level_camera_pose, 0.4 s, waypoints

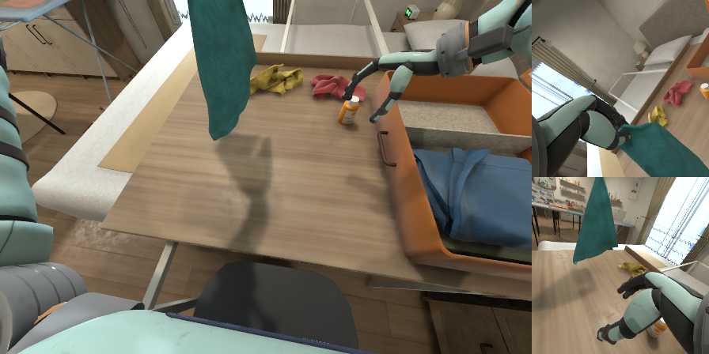R 177 231 292, -42 88 -21, -45 -1 89, 61, tips 12 2 105, 18 76 106, 3 76 105. L -93 20 391, 8 98 19, -38 21 -90, 1, tips 11 -32 104, 17 -46 105, 4 -46 104. Base. Head 9 49. Camera 425, -3 86 50, 100 3 0
R544558323458588479455499589061t500500500i500500500m500500500 L477505348508598519462521410001t500500500i500500500m500500500 B500500500 E500500

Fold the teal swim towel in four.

R544558323458588479455499589062 L477505348508598519462521410000t503485494i500510496m500504498
